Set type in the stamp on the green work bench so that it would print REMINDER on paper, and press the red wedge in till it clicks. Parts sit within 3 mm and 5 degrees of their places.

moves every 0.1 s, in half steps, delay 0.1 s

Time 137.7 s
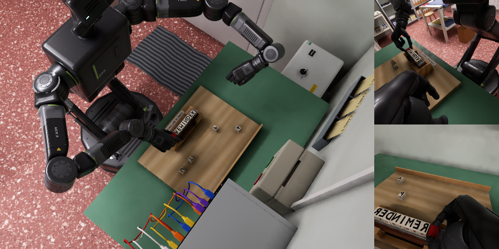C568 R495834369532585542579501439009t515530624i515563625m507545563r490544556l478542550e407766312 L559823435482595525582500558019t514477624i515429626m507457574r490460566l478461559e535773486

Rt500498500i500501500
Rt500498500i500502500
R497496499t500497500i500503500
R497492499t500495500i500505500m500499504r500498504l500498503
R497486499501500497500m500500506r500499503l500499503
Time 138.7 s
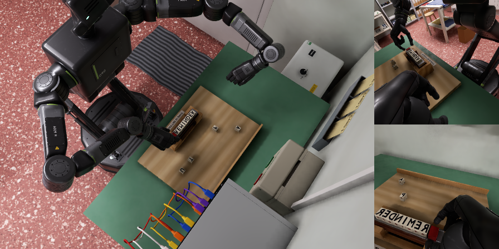C568 R493830370531586541580500440018t515523624i515571625m506543573r490541563l478539556e406763312 L559823435482595525582500558019t514477624i515429626m507457574r490460566l478461559e535773486

R478496514r500500502
R485504510r500500502l501500502
R492508505r500499501
R497512502r500499501
R498512501e504504500
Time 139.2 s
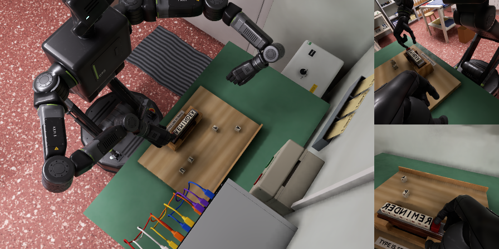C568 R490831372531586541580500440018t515523624i515571625m506543574r490541566l479539559e406764311 L559823435482595525582500558019t514477624i515429626m507457574r490460566l478461559e535773486

R496516500e506506501
R496522500i499501501
R497526502
R495532503i498502501
R495536503
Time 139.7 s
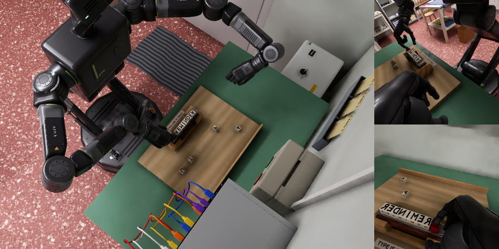C568 R491832372533585540580497440018t515523624i517569625m506543574r490540566l479539559e406765311 L559823435482595525582500558019t514477624i515429626m507457574r490460566l478461559e535773486

R493538504i497504501
R493540504
R493542504i496506502
hold
Ri496507502
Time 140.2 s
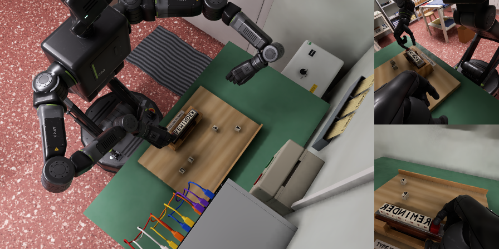C568 R491832371535585539580494440017t515523624i517568624m506543574r490540566l479539559e405767311 L558823435482595525582500558019t514477624i515429626m507457574r490460566l478461559e535773486

Ri495508502
R493540504
R493536504i495509503
R493530504i494509503
R493524504i494510502
R495520503
R497514502i495509500
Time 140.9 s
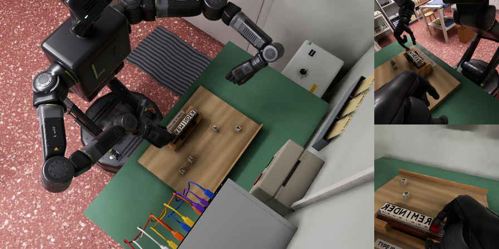C568 R490832372535585540580495440018t515523624i515570626m506543574r490540566l479539559e405766311 L558823435482595525582500558019t514477624i515429626m507457574r490460566l478461559e535773486

R497504499
R495488496i496508500
R492468488
R480442473503500501500t500494500i498508499e453450497
R468426458t500488500i501505499
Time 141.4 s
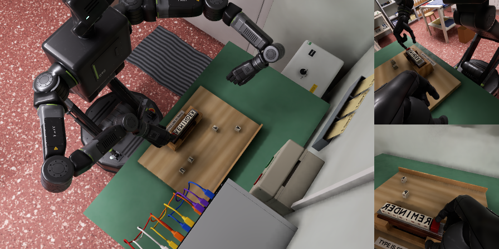C568 R490829371531586541580499440022t515523624i513578627m506543574r490540566l479539559e404763311 L559823435482595525582500558019t514477624i515429626m507457574r490460566l478461559e535773486

R459424448t500490500i502502499
R459434448502500499500
R465448453
R472460461
R481472474
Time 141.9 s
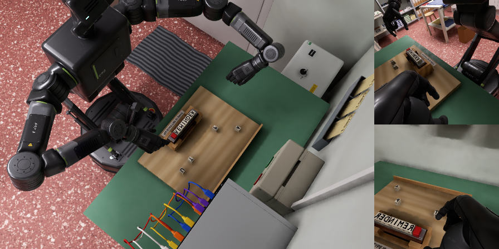C568 R482814360532585542580499440035t515512624i515582626m506543574r490540566l479539559e384753311 L559823435482595525582500558019t514477624i515429626m507457574r490460566l478461559e535773486

R486482483
R493490493
hold
hold
hold
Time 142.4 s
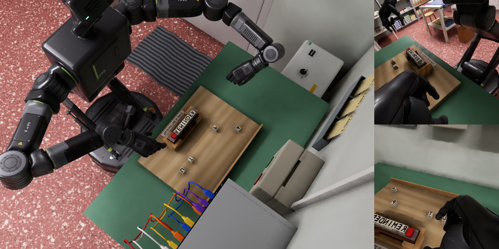C568 R479810356532585542580499440035t515512624i515582626m506543574r490540566l479539559e377753312 L559823435482595525582500558019t514477624i515429626m507457574r490460566l478461559e535773486

R498500501502500499500
hold
hold
hold
hold
hold
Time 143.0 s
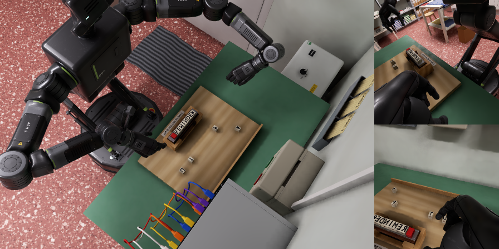C568 R479810356532585543580500440035t515512624i515582626m506543574r490540566l479539559e377753312 L559823435482595525582500558019t514477624i515429626m507457574r490460566l478461559e535773486

hold
hold
hold
hold
hold
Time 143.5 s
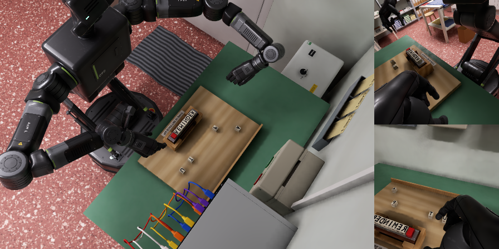C568 R479810356532585543580500440035t515512624i515582626m506543574r490540566l479539559e377753312 L559823435482595525582500558019t514477624i515429626m507457574r490460566l478461559e535773486

done
